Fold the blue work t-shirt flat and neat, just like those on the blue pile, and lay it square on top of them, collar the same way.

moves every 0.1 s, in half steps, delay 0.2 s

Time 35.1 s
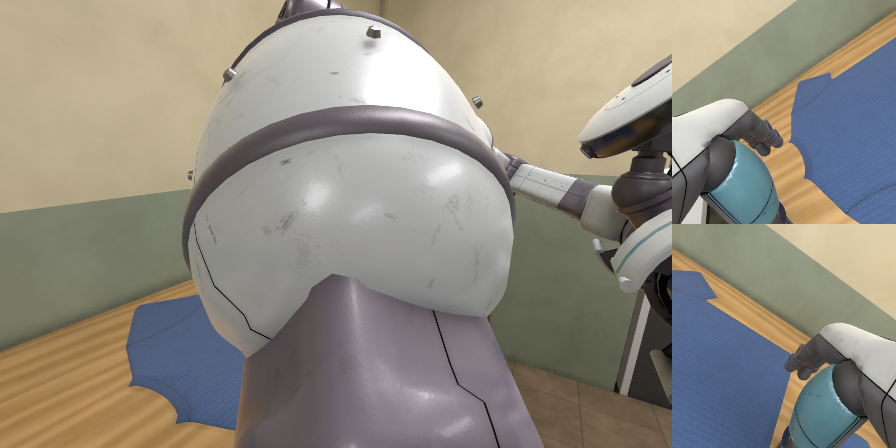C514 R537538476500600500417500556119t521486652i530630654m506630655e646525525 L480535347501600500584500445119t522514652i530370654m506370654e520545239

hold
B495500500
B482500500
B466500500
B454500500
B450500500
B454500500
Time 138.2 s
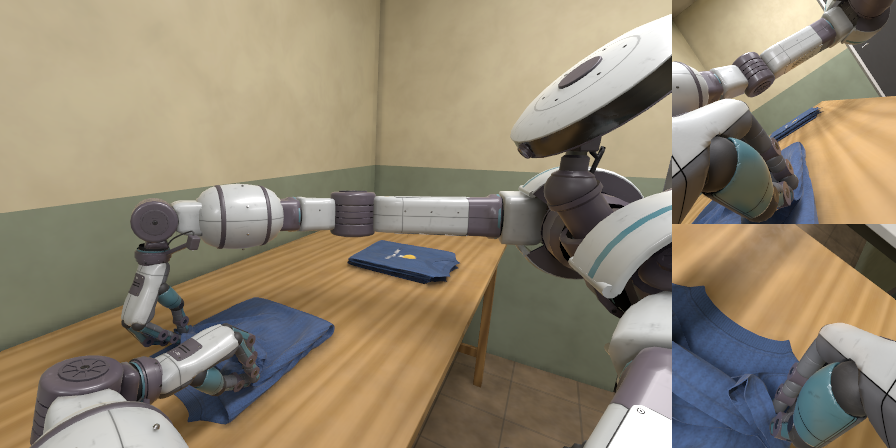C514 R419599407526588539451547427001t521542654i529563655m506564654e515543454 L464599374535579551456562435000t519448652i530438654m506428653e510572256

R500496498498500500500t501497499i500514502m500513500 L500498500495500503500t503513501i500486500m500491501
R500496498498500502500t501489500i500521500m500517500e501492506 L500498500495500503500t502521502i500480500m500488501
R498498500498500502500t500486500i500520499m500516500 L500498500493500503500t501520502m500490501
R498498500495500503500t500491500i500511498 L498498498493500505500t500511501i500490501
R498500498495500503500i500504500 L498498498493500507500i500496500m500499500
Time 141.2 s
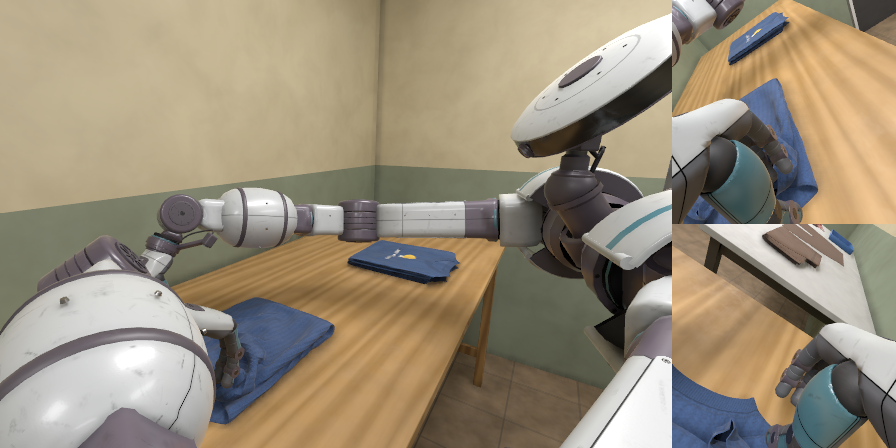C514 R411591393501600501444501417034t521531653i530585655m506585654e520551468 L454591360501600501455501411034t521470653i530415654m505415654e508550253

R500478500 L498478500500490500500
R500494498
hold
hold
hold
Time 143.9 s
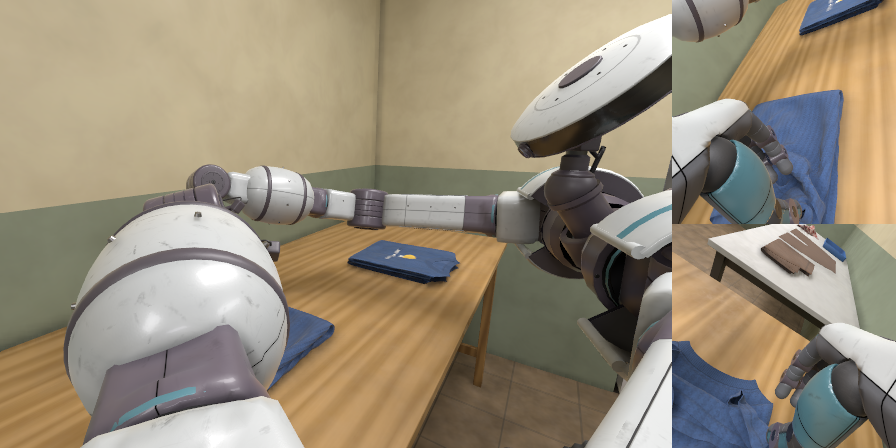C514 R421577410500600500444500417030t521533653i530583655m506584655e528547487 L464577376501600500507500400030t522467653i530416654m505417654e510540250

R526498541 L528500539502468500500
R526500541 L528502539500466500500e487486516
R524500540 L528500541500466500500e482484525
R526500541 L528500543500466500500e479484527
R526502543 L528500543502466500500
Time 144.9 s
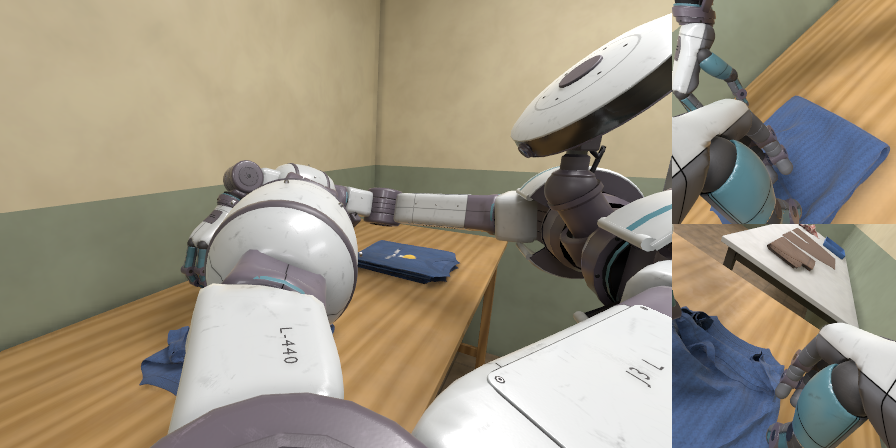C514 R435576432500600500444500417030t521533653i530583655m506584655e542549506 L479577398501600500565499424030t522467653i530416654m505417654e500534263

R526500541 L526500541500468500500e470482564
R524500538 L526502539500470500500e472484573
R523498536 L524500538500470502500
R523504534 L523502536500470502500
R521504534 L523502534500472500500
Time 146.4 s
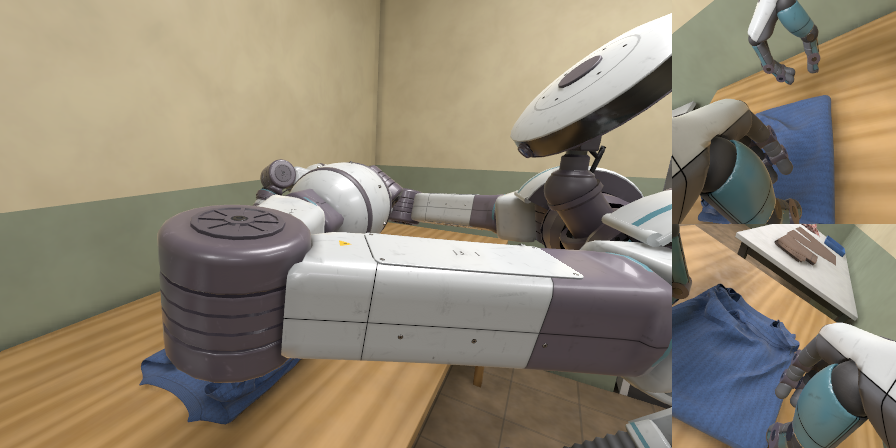C514 R452578458500600500444500417030t521533653i530583655m506584655e563552524 L496578425500600500599500490030t522467653i530416654m505417654e484526314

hold
hold
hold
R502500500
hold
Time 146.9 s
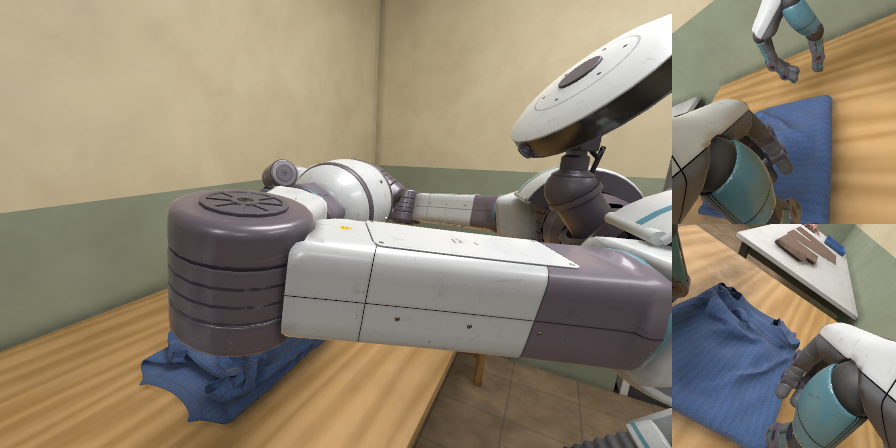C514 R452578459500600500444500417030t521533653i530583655m506584655e563552525 L497578426500600500600500493030t522467653i530416654m505417654e485524316

R500500500 L498500500
R498500502 B499499501
L498500502 B498498502
R498500502500502500500 L498500502500502500500 B498497502
L498500502 B498496503
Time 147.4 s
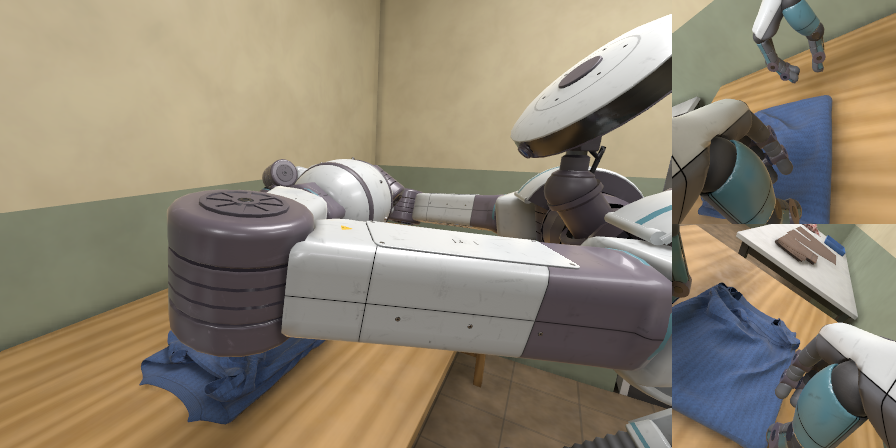C514 R452578459500600500444500417030t521533653i530583655m506584655e563552525 L497578426500600500600500493030t522467653i530416654m505417654e485524316

R497500504 L496500499 B498496503
R495500503 L494500501 B497496504
R495500503500502500500 L492500501500502500500 B497495504
R495500503 L494500499 B496494505
R495500505500502500500 L494500501500502500500 B496494505
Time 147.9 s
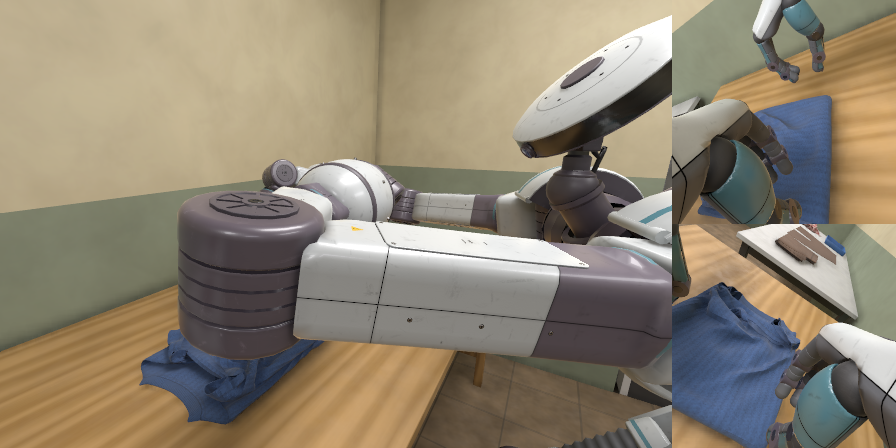C514 R452578459500600500444500417030t521533653i530583655m506584655e563552525 L497578426500600500600500493030t522467653i530416654m505417654e487524315

R495500503500502500500 L493500503500502500500 B495493506
R495500503500504500500 L492500501500504500500 B495493506
R495500505 L490500500 B495492507
R493498507500502500500 L490500500500502500500 B494492507
R493500507500502500500 L489500502500502500500 B494491508
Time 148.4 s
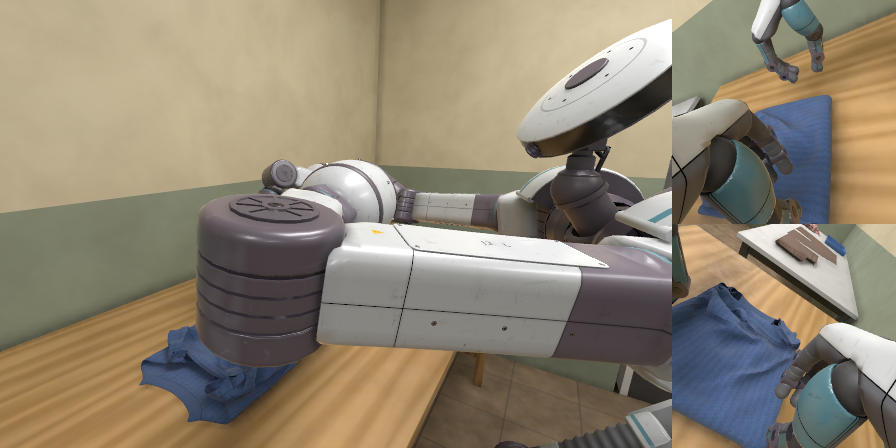C514 R452578459500600500444500417030t521533653i530583655m506584655e563552526 L497578426500600500600500492030t522467653i530416654m505417654e492524313

R493500507500504500500 L489500502500504500500 B494490508
R493500507500504500500 L488500502500504500500 B493490509
R491500507500504500500 L488500502500504500500 B493490509
R491500507 L488498500 B493489509
R491500507502504500500 L486500500500504500500 B492488509
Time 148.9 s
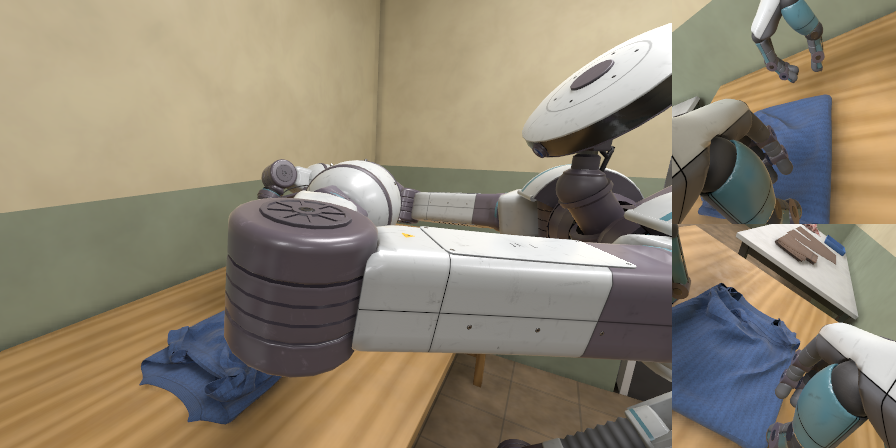C514 R452578459500600499444500417030t521533653i530583655m506584655e562552527 L497578426501600500600499493030t522467653i530416654m505417654e498525311

R491500509500504500500 L486502502500504500500 B492488510
R493498509500504502500 L488500502500504500500e501498492 B492488510
R491500507500504500500 L486498502502504500500e503494494 B492488511
R491500507500504500500 L486500502500504500500 B492487511
R489500506500504500500 L486500502500504500500 B491487511
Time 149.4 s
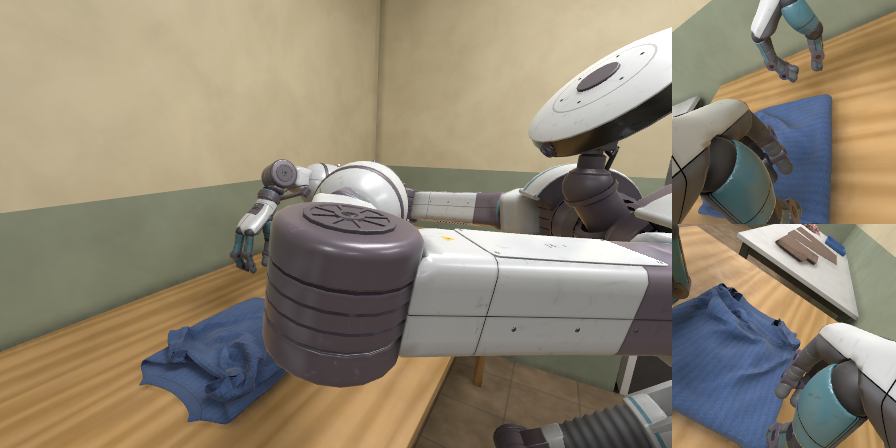C514 R452578459500600500444500417030t521533653i530583655m506584655e562551529 L497578426501600500600499493030t522467653i530416654m505417654e506525310

R488502510500506500500 L485500504500504500500 B491487511
R491500509 L483498503502504500500 B491486512
R491498509500504502500 L484500501500506500500 B491486512
R489500508500506500500 L484502501500506500500 B491486512
R488500510500506500500 L484500501500504502500 B491486512
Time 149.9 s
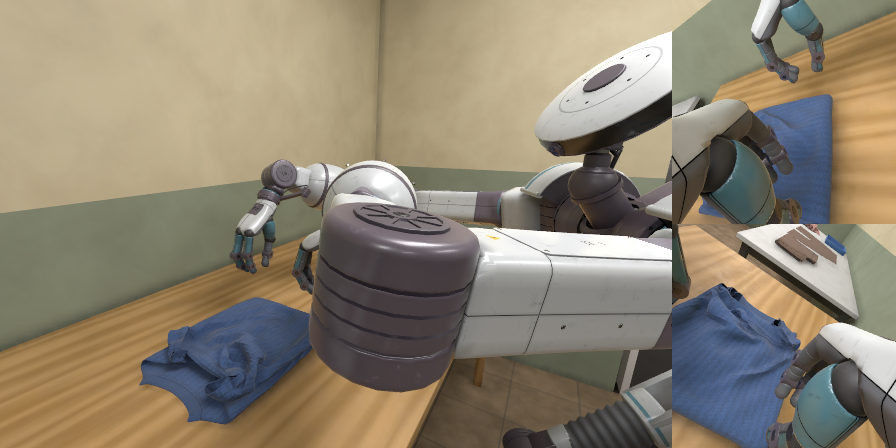C514 R452578458501600500444500417030t521533653i530583655m506584655e561551530 L497578425501600500600499493030t522467653i530416654m505417654e516525308

R489500508500504500500e498490500 L484500501500504502500 B490486512
R488500510502504500500 L483500503500504500500 B490486512
R490500511502504500500 L484498501502504500500 B490485512
R489500508500506502500 L484500501502506500500 B491485512
R489500508 L483502503500506500500 B491486512
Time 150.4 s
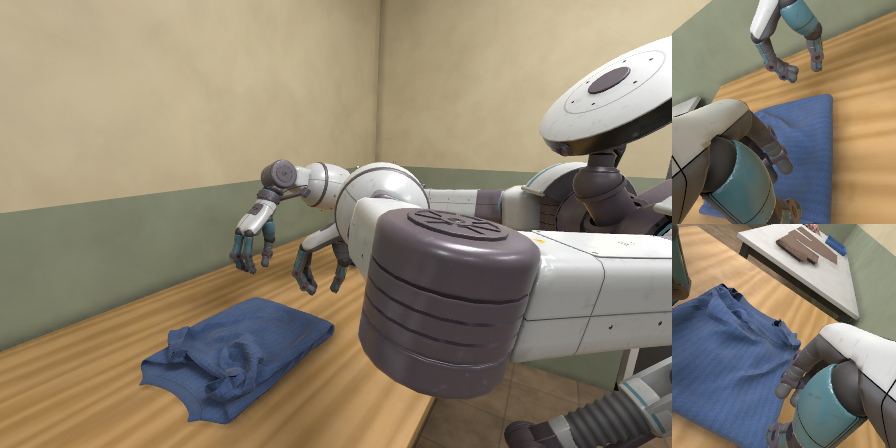C514 R452578458501600500444500417030t521533653i530583655m506584655e560549532 L497578425500600499600500493030t522467653i530416654m505417654e526526308

R488500510500504500500 L481500503500504500500 B490486512
R489500508500506500500 L484500501500504500500e500498498 B490486513
R491498509500506500500 L486500502500504500500e500498498 B491485513
R489500508500504500500 L484500501500504500500e500500500 B491485512
R486500510500504500500 L481500503500506500500e500500500 B491486511
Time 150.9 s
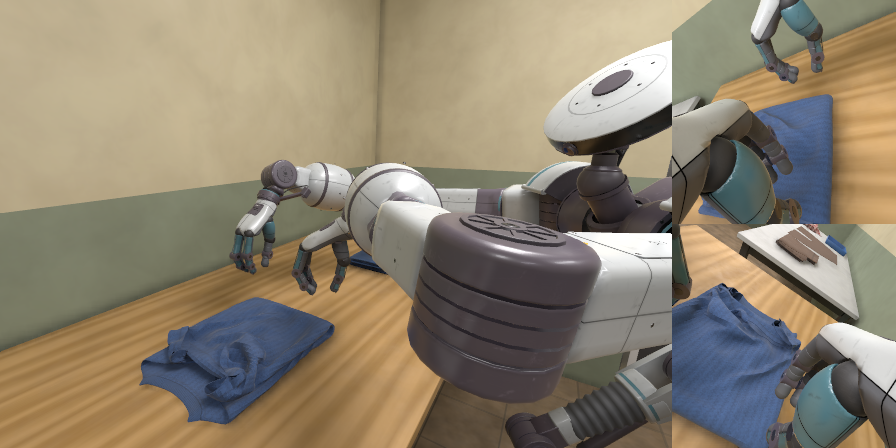C514 R452578458500600500444500417030t521533653i530583655m506584655e559549534 L497578425501600500600499493030t522467653i530416654m505417654e536527308

R488502510500504500500 L484500501e500502500 B491486512
R491498509500506500500 L484498499502504500500e502498498 B491486512
R491498509 L484498501502504502500e500502500 B491487512
R491500509500504502500 L486502502500504502500e500502498 B491487511
R489506508500504500500 L486504502500506500500i500501500e500502500 B491487511
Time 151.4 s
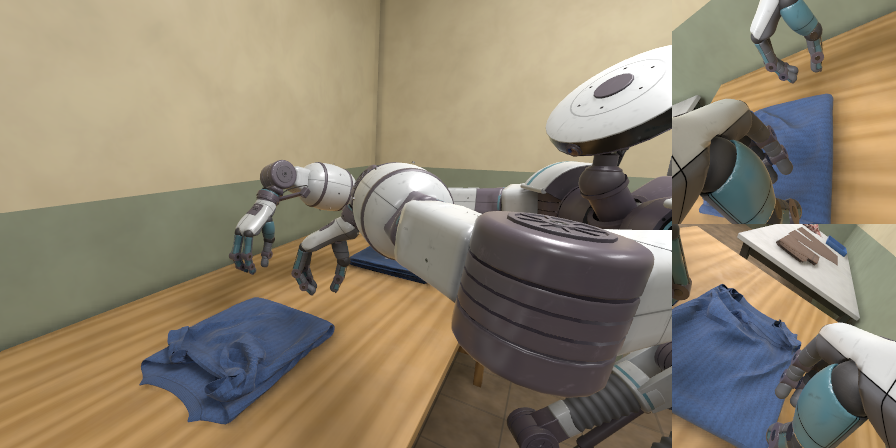C514 R452578457501600500444500417030t521533653i530583655m506584655e558549536 L496578425501600500600499493030t522467653i530416654m505417654e546527310

R489496508500504500500 L483496503 B491487511
R493504507502504500500 L488502502500504500500 B491488510
R491496509500504502500 L486498502500504500500 B492488510
R491498509500504500500 L486500500500504500500 B493488510
R491502507500504500500 L486502502500504500500 B493489510
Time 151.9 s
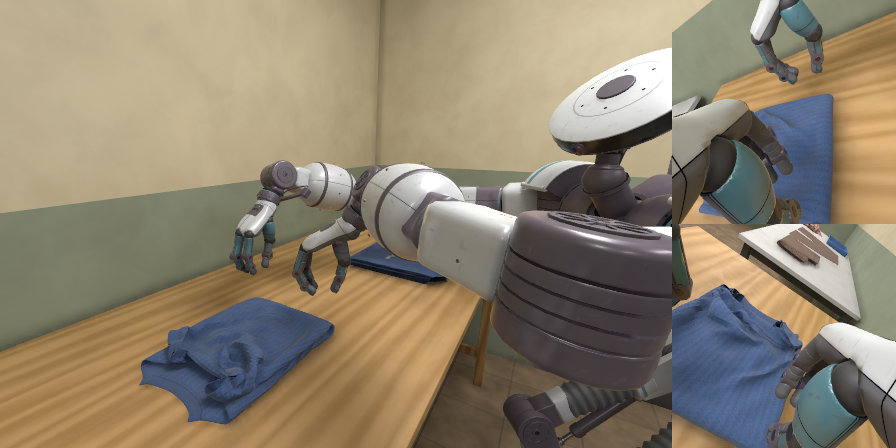C514 R452578457500600500445500417030t521533653i530583655m506584655e557549537 L497578425500600500600500493030t522467653i530417654m505417654e555527312

R491502505500504500500 L486502502500504500500 B493489509
R491500507500504500500 L490500500 B493490508
R493498507500504500500 L490498500500502500500 B493490508
R493500507 L489500502500504500500 B493491508
R493502505500502500500 L489502502 B494491508
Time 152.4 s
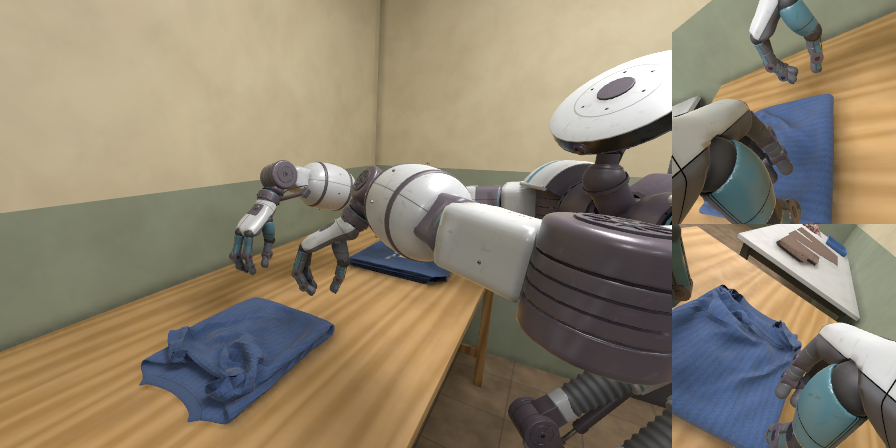C514 R452578457500600500444500417030t521533653i530583655m506584655e556548538 L497578425500600500600500493029t522467653i530417654m505417654e562528314

R493502505500504500500 L490502500500502500500 B495491507
R493500505 L490500500500502500500 B495492507
R493500505 L491500503500504500500 B495493506
R496500501500502500500 L494500501 B495493506
R495500503 L494500499 B496494505
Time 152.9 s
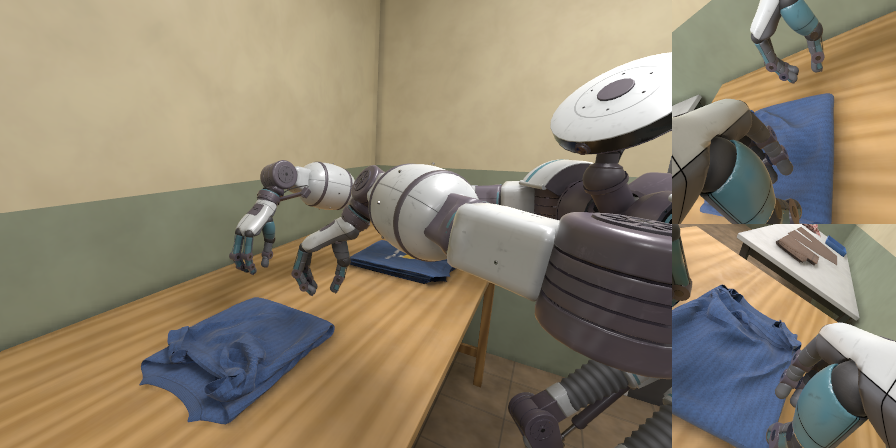C514 R452578457501600499444500417030t521533653i530583655m506584655e556548540 L497578424501600500600499494029t522467653i530417654m505417654e568528316

R495500503500502500500 L494500501500502500500 B497495505
R495500503 L494500501 B497495504
R496500501502502500500 L494500499 B497496504
L496500501 B497496503
R500498500 L498500500502502500500 B498497502
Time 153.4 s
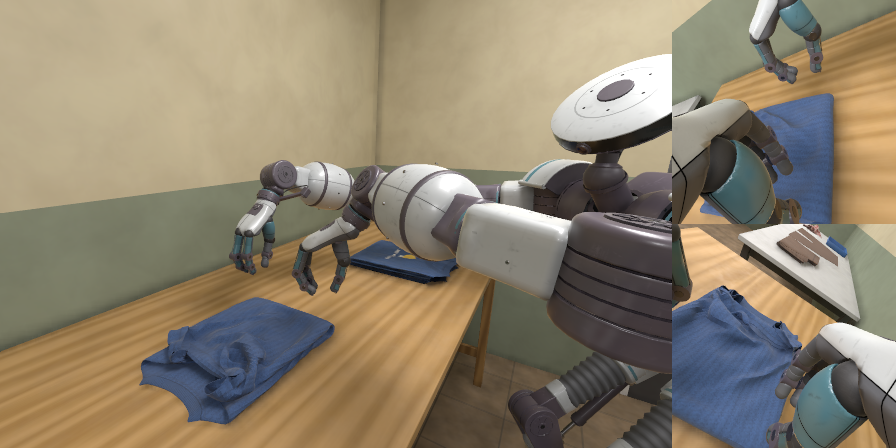C514 R452578457501600499445500417030t521533653i530583655m506584655e555548540 L497578424501600500600499493029t522467653i530417654m505417654e572529318

R498502502 L498500500 B498498502
R498502502 L496500499
B499499501
hold
hold
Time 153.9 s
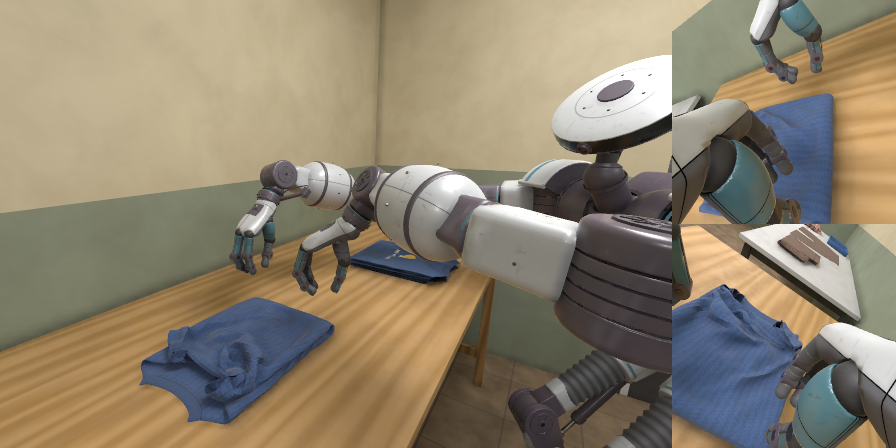C514 R453578457500600500445500417030t521533653i530583655m506584655e555548540 L497578424501600500600499493029t522467653i530417654m505417654e574529318

hold
hold
R500504500 L500504500500494500500
R500506502 L500506502500488500500
R500510502 L500510502500484500500
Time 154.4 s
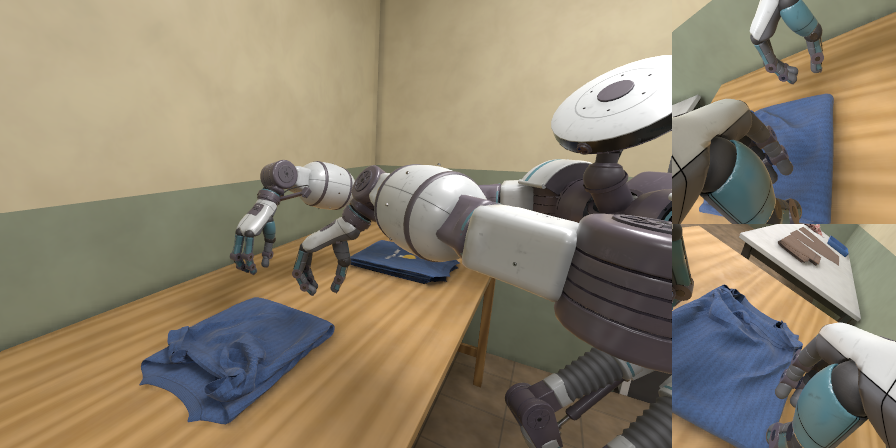C514 R453578457500600500445500417030t521533653i530583655m506584655e555548540 L497578424501600500600500493029t522467653i530417654m505417654e574529318

R498510502 L498510502500482500500
R498512502 L498512502500478500500
R500514502 L500514502500476500500
R500516502500502500500 L500516502498474500500e488496522
R498516502 L498516502498472502500
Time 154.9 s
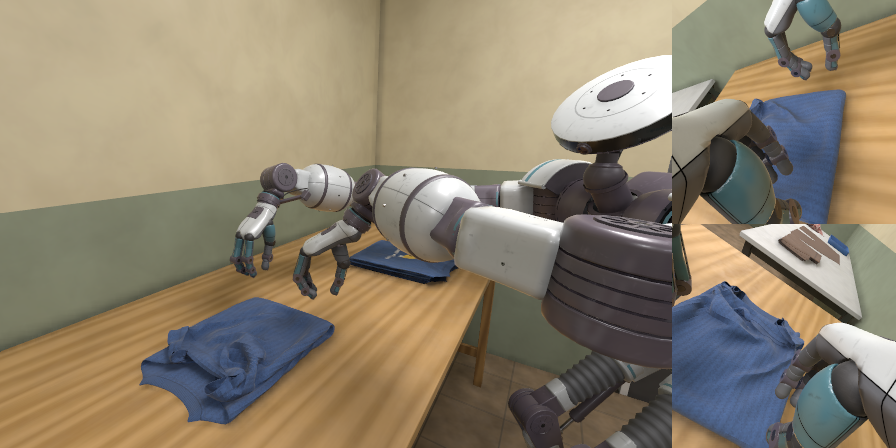C514 R452580457500600500445500417030t521533653i530583655m506584655e555549540 L497580425501600501600499509029t522467653i530417654m505417654e572530322

R498516502 L497516504498470502500
R500520502 L499520504500468500500
R500520502 L498518502500468500500
R498520502 L498518502498468500500e484504534
R497518504 L499518504498468500500e484502536
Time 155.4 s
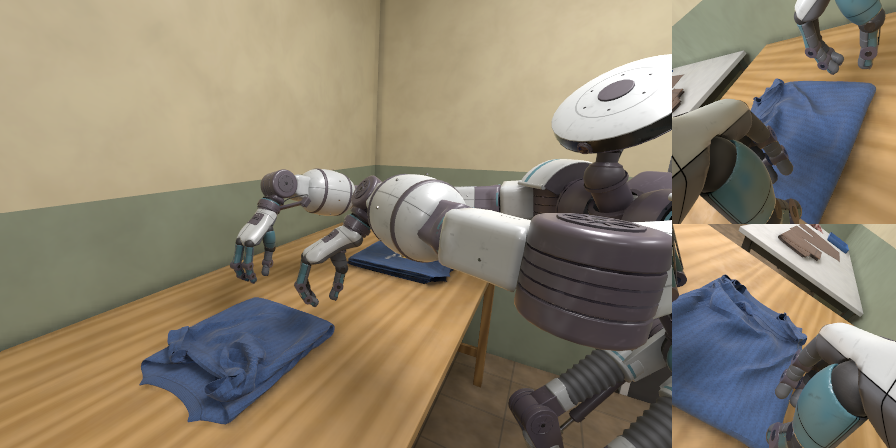C514 R452585458501600500444501417030t521533653i530583655m506584655e556551541 L496585425500600501593500536029t522467653i530417654m505417654e568531329

R499518504 L499518504498468500500e484508538
R500516502500502502500 L498518502498470500500e486510534
R498516502 L497516504500472500500e489504531
R500516502 L499516504500472500500e489494533
R500516502 L500516502498474500500e491478529
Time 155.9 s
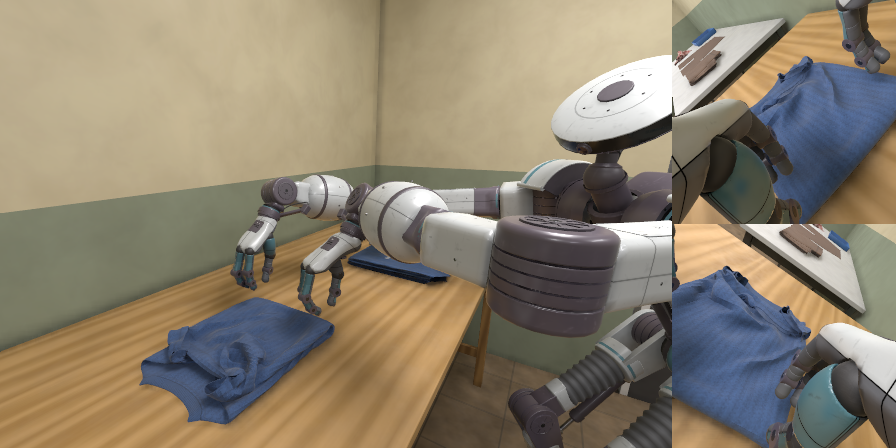C514 R452590458500600500444500417030t521533653i530583655m506584655e557554541 L496590426500600500578500562029t522467653i530417654m505417654e564533338

R498514502 L498512502498478500500e494464527
R498510502 L498510502500480500500e496462524
R500508502 L500510500500484500500
R500506500 L500506500498488500500
R500506500 L500504500498492500500
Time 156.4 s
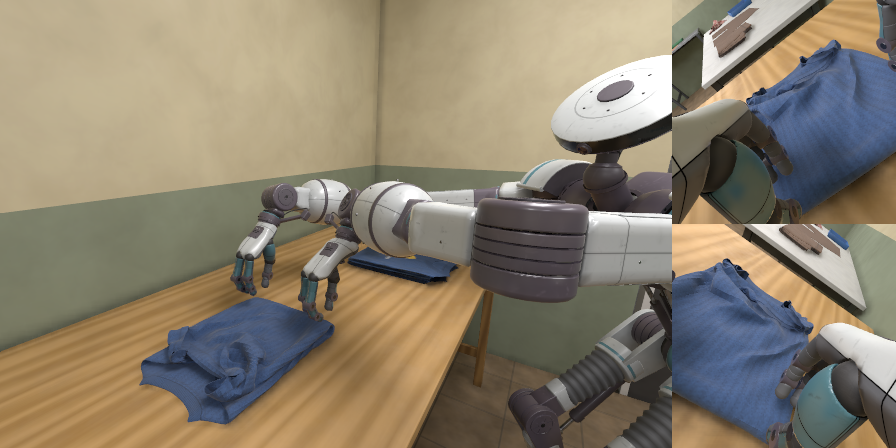C514 R451594459500600500443500417030t521533653i530583655m506584655e557556542 L496594427500600500562500579029t522467653i530417654m505417654e562528345

hold
hold
hold
R502506500498502500500 L500506502500500502500
R502512502496502501500 L500512502497500504500
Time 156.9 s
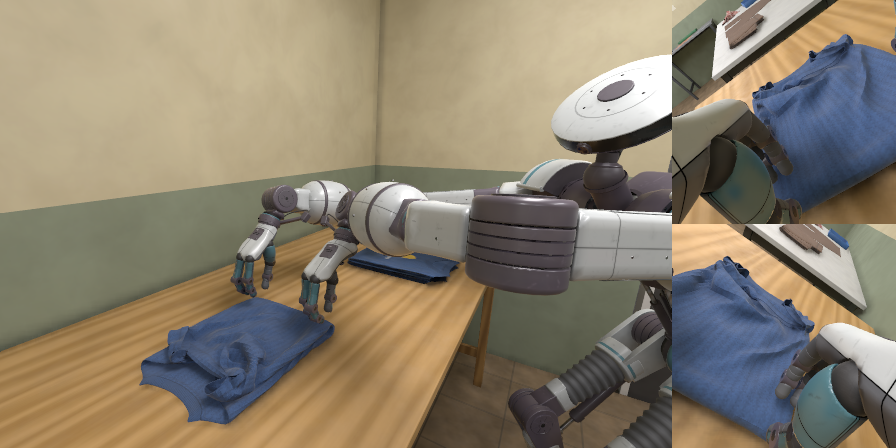C514 R451595459500600500443500417030t521533653i530583655m506584655e557556542 L496595426500600500557500582029t522467653i530417654m505417654e561528348

R501518504493500503500 L500520502495500503500
R501520504493500505500 L500522502493502505500
R502522502493500505500 L499522504493502505500
R504522503493500505500 L499520504493500505500
R502520502493500503500 L498518502493500505500e496502515
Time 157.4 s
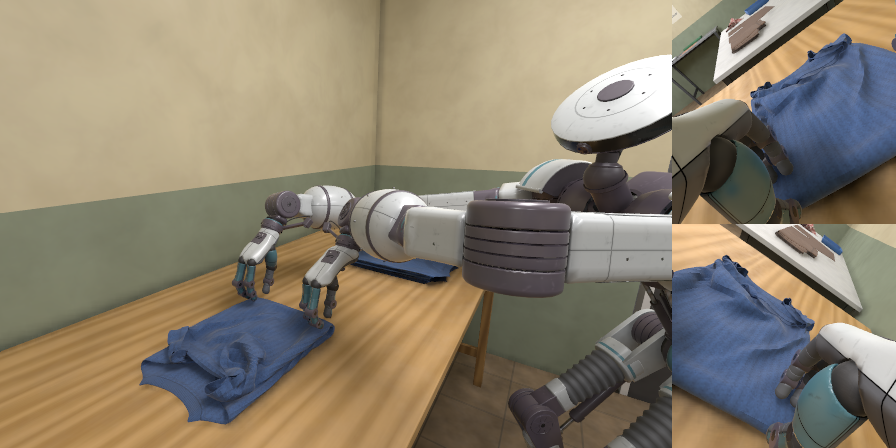C514 R452599459497600496443495418030t521533653i530583655m506584655e559559544 L495599427497600496557505582029t522467653i530417654m505417654e561529349

R502516502495500503500e508508511 L498516500e498498510
R502508500498500502500 L500508500498500502500
hold
hold
hold
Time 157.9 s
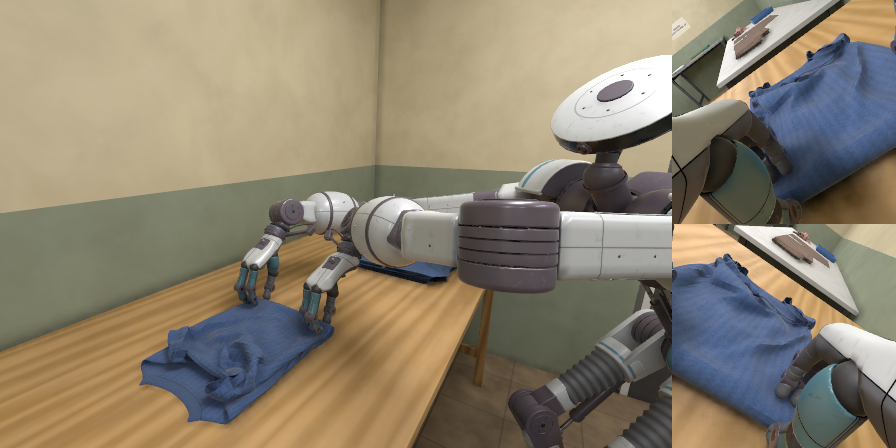C514 R452602460494599491443490418030t521533653i530583655m506584655e561562547 L495603427494599492557510582029t522467653i530417654m505417654e560530352

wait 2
R500502500 L500502500
R500504500
R498506500 L498504500
R498506500 L498506500
R500506500 L500506500
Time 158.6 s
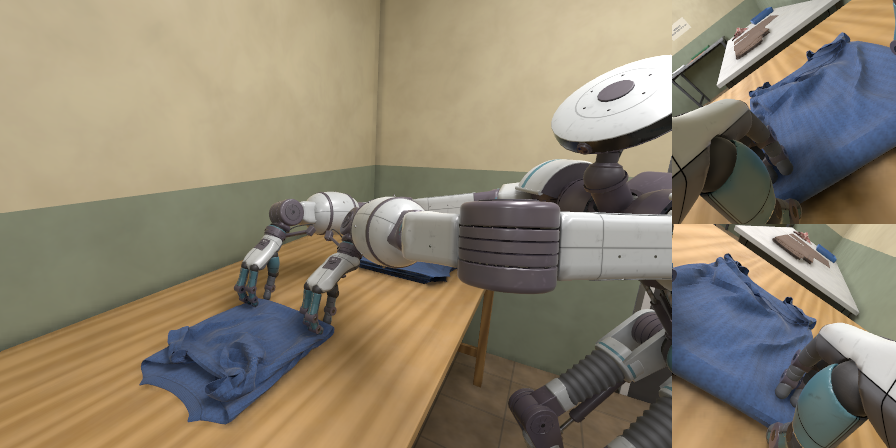C514 R452603460495599492443490418030t521533653i530583655m506584655e561563547 L495603427494599491557511582029t522467653i530417654m505417654e560530352

R500506500 L500506500
R500506500 Li500499500
R500506498m500499500 L500504500
R500506498 Lm501500501
R498508500 L500504498i500499501
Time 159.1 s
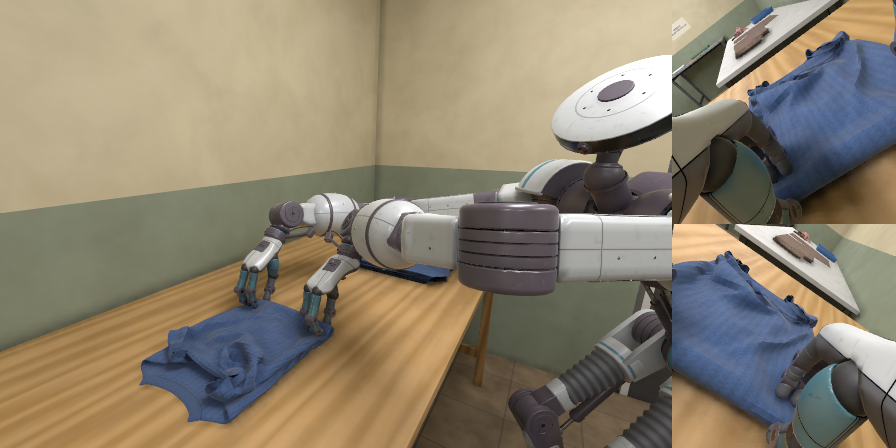C514 R452604460494599492443490418030t521533653i530583655m506584654e562563547 L495604427494599491557511582029t522467653i530418654m505417654e560531352

Ri500499500 L498504498
L498506500
R500506500 Lm500499500
hold
Ri500501500m500501500 Lm499499500
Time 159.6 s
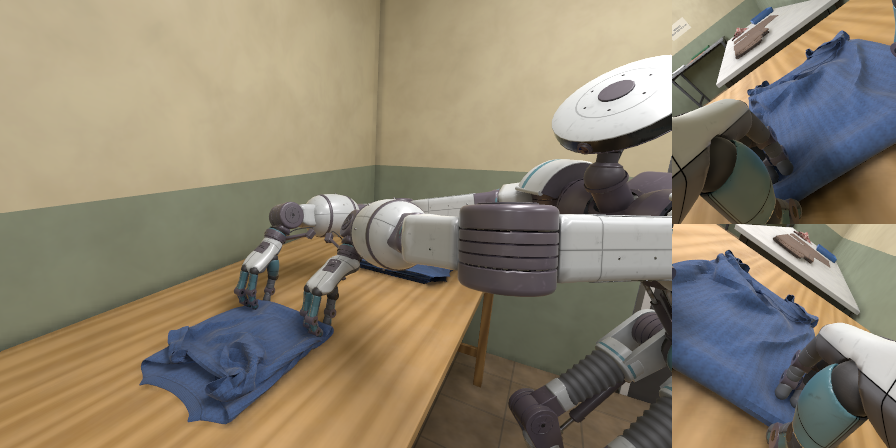C514 R452605459494599491443490418029t521533653i530582654m506583654e561564547 L495604427494599491557511582029t522467653i530417655m506418655e560531352

R498508500
Li499499500
Rm500501501 Lm500499501
hold
Li500499500
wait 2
Rt500501500m500500501 L498506498i501501500m500501500
R498508498t500505500i500497500m500496500 Lt500497500i501505500m500505500
R497508495i500496500m500495500 L497506495t500496500i500505500m500505500
R497508495t500505500i500496500m500495500 L495506495i500505500m500505500
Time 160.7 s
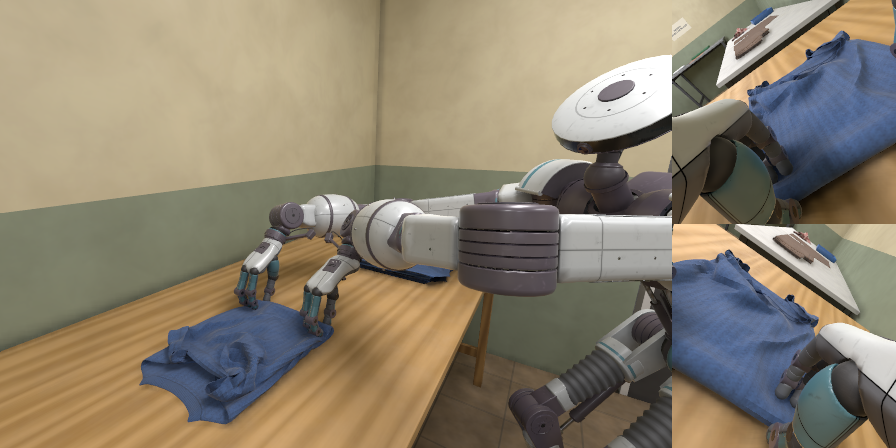C514 R452605459494599491443489418029t521533653i530582654m506582654e562564547 L495604427493599491557511582028t522467653i530418655m506418654e560531352

R497508495t500505500i500496500m500496500 L495506495t500497501i500506500m500505500
R494508497t500506499i500496500m500496500 L497506495t500497500i500505500m500505500
R494508497t500506499i500496500m500495500 L497506495t500495500i500506500m500505500
R495508495t500506499i500495500 L495508495t500494500i500507500m500505500
R495508495t500505500i500495500m500496500 L495508493t499494500i500507500m500506500
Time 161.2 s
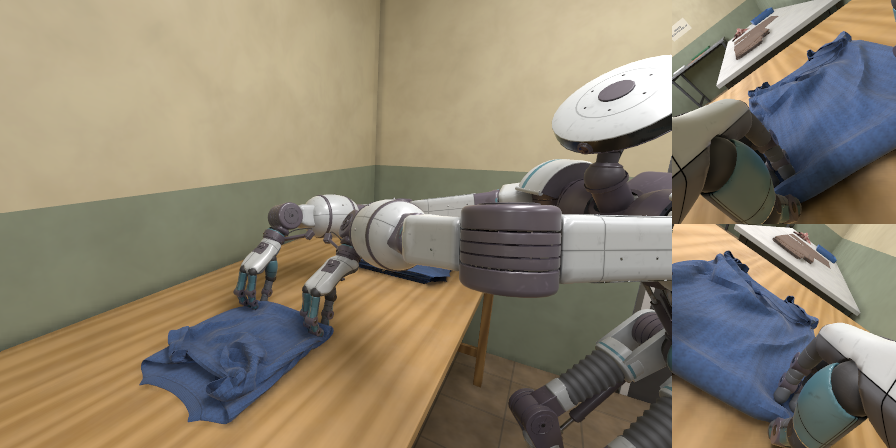C514 R451605458494599491443489418017t521538653i530576654m506576654e561564545 L494604426493599491557511582018t522463654i530425655m506425655e560531351

Rt501505500i500495500m500496500 L495508493t499498499i500508499m500506500
R496508497t501505500i500495500m500496500 L495508495i500509499m500506500
R496508497t501507500i500494500m500495501 L497508495i500509499m500506500
Rt500502499i500493499m500495500 Li500508498m500507499
Ri500493499m500499500 L498508500t500494499m500503499
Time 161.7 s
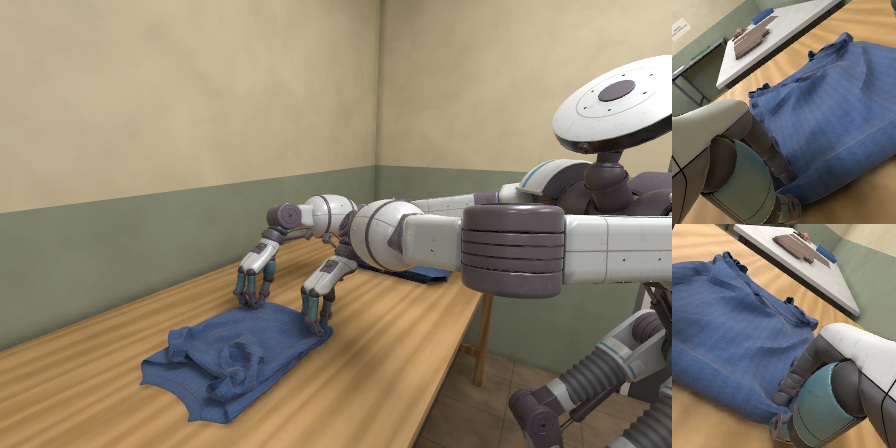C514 R450605457494599491443489418008t521542654i530570655m506571654e560564544 L493604424493599491557511582012t521465654i530433656m505432655e560531350

Ri500492499 Lt501484496i499508497m501504497
Rt501507499i500496499m500498499 L498506500t502474493i499512495m501506496
Rt502515496i499492496m500495498 Lt503470491i499514494m501508496
Rt503524493i499487494m501491497 Lt503472491
R498508502t503527490i499485492m501490496 L498508498t503472491
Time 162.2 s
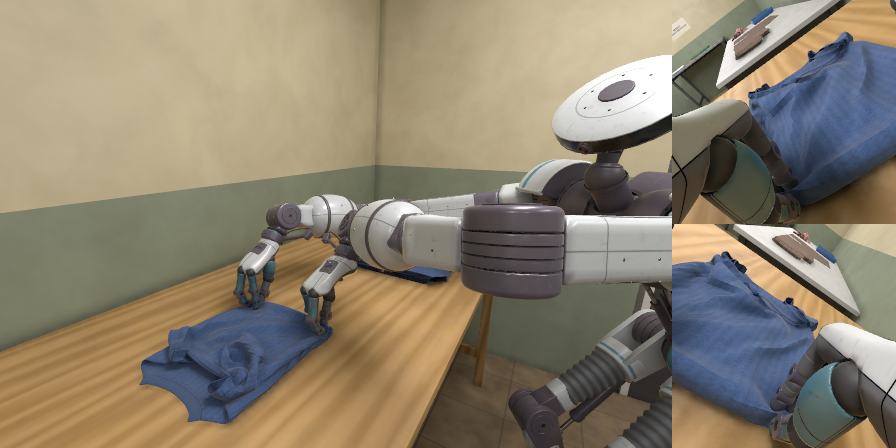C514 R450605457494599491443489418004t521542654i530564655m506569655e560564544 L493604424494599491557511582003t521463654i530441654m506437653e560531350

hold
Rm500493497 Lm500507497
Ri500483493
Lt503471491
Lm501507497
hold
R498506500 L498504500
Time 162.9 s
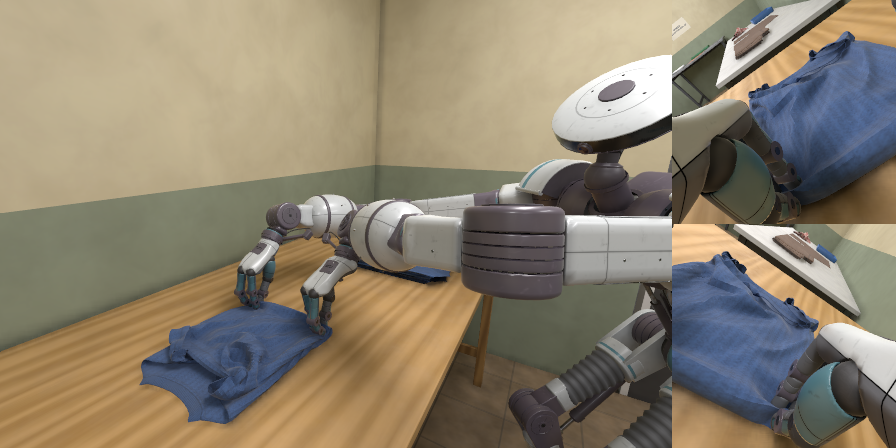C514 R450605457494599491443490418000t521547653i529566655m506565654e560564544 L493604424494599492557511582002t522463654i534443653m506438654e560531350

R498500500 L498498500
R498490500 L496490497
R498480500 L496482497
R496472497 L498474498
R496466497 L498468498m500508496
R496464497 L497464495t502471491
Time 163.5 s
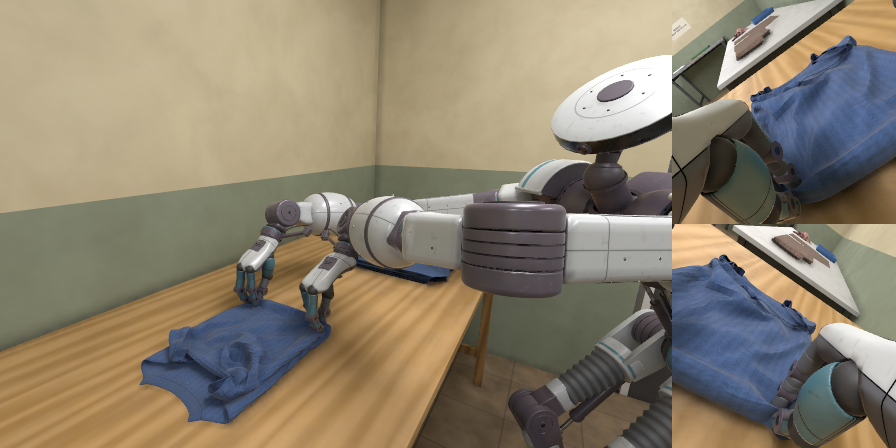C514 R450602457495600492443490418000t521547653i530566655m506564653e559563544 L493601424494599492557510582002t522463654i534443653m506438654e560530350

R496462497 L497462495e502476500
R496460497 L497460495e505468497
R496456497 L497458495t503470490e506454501
R497458495 L497460493500500498500e508444503
R495456495e493478493 L495458493e508454501
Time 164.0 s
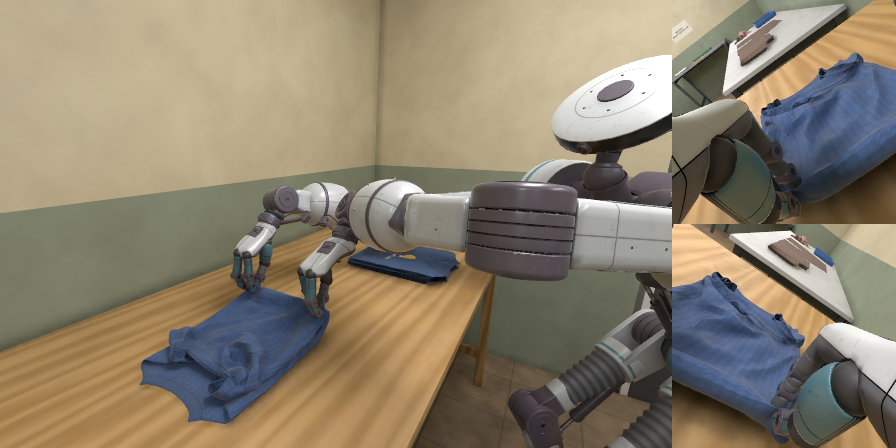C514 R449592456495599492443490418000t521547653i530566655m506563653e558559542 L492591423494599492557510582002t521463654i534443653m505438654e561524349

R495460495e493476493 L495460493e507474497
R493458495e493478491 L495460493e505478497
R495466493e495484491 L497468493
R495468493 L495468493
R497472495 L495472493
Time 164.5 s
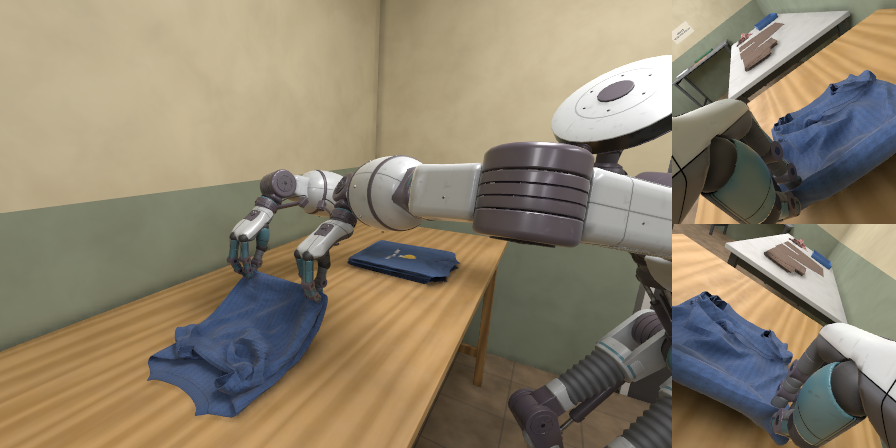C514 R447580454495599491443490418000t521547653i530566655m506563653e556553540 L491580421494600492557510582002t521462654i534443653m505438654e563514348

R496476497 L497478495
R496482497 L499484496
L498490498
R500498500
hold
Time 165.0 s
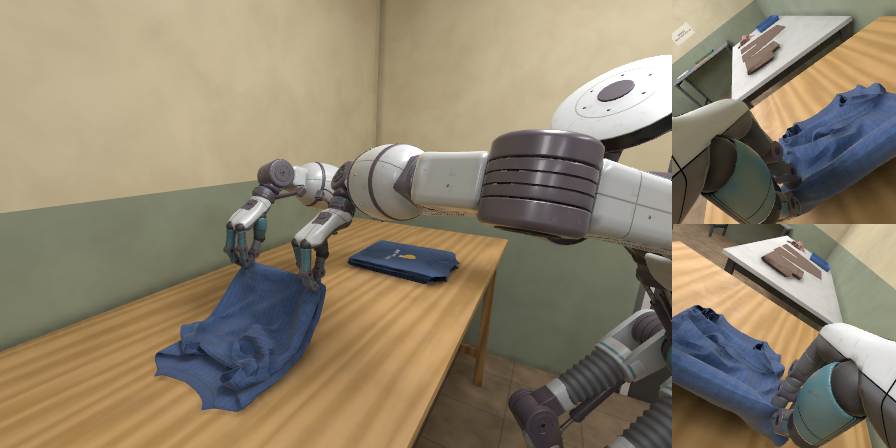C514 R447574453495599491443490418000t521547653i530566655m506563653e554550538 L490574420495600492557510582002t521462654i534443653m505438654e564511347

hold
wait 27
R497490495500498502500 L499492496498500502500
R493482491 L497484493
R494474489498500502500 L495478491
R494472489 L494474489500500502500
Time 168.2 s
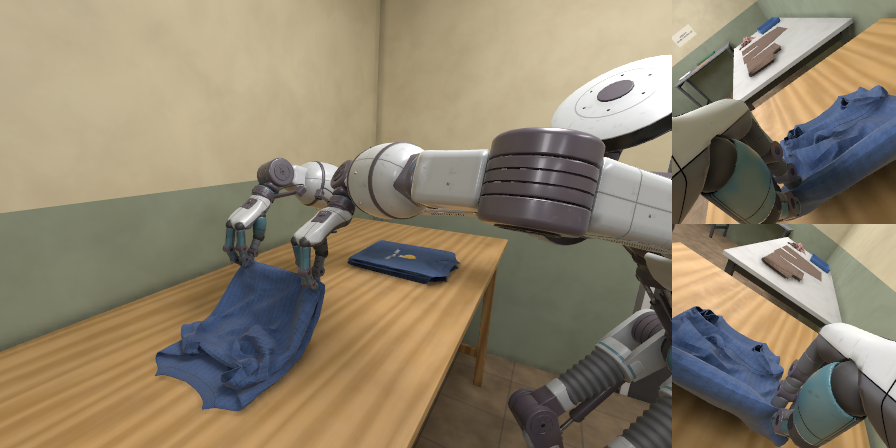C514 R446573452494599491444489418000t521547653i530566655m506563653e554549537 L489572419494599491557511582002t521462654i534443653m505438654e564510347

R492470489498500502500 L494470489e507480495
R492468487 L492466489498500502500e509474497
R492464489500500502500 L492462487e512458504
R492458487498500502500 L492462487498500502500e515448506
R492454487498500502500 L492456487498500502500e513456506
